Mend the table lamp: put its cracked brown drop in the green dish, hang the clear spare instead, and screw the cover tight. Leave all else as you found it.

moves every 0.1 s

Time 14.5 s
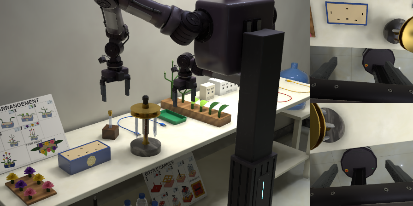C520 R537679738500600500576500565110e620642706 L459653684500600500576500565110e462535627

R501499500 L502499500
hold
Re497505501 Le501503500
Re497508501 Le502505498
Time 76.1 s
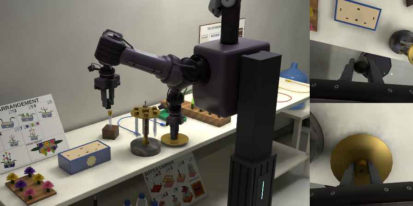C520 R527735758500600500550500587029e584620774 L451661681500600500563500578030e464583610

R501510499
R501508500
R501504500
hold
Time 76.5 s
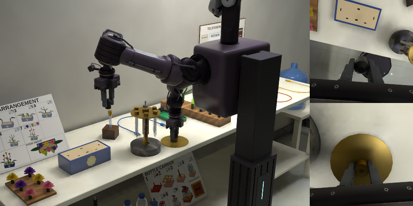C520 R527738758500600500550500587029e583622773 L451661681500600500563500578030e464583610

L502499500
hold
R502500500500500500515
hold
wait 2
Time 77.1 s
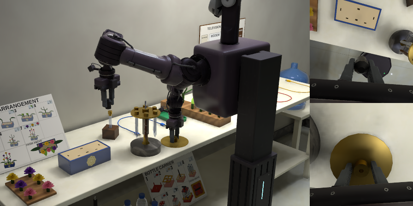C520 R527739758500600500549500587044e583622773 L451661681500600500563500578030e464583610

R501498500
R501492499
R501484499500500500492
R501471500
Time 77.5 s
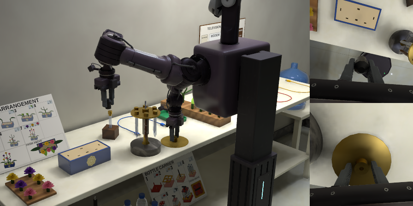C520 R527735758500600500550500587044e584621774 L451661681500600500563500578030e464583610

R501458500e508476506
R501450500e509470506 Le499500503
R502448500e510470505
R501447500500500500500e508471502
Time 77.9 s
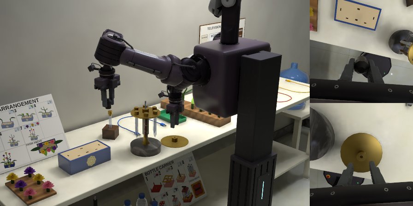C520 R527715758500600500549500587036e589608777 L451661681500600500563500578030e464583610

R501448499e508473501
R501447499e509472500
R501448500e508471498
R500448498e505465494
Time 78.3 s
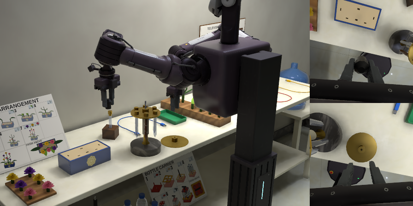C520 R527692758499600500549500587036e593596777 L451661681500600500563500578030e464583610

R497448495e500464490
R489452488e491464485
R481459480e482470482
R473472472e472481480
